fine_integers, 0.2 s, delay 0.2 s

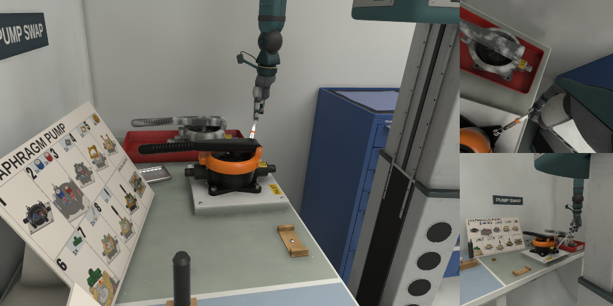R 338 -230 173, 13 57 -81, -14 -80 -59, 0, tips 15 44 122, 18 52 124, 7 45 63. Base. Camera 455 800 478, -3 -92 -39, -100 2 4
33816,-22954,17285,-25077,2285,-1111,0,1529,4397,12238,1772,5205,12407,663,4533,6258,0,0,0

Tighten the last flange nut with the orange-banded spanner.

30890,-21687,17303,-24631,5337,-2121,0,2067,6938,10915,2231,2423,10713,661,4536,6251,3,-2,-3
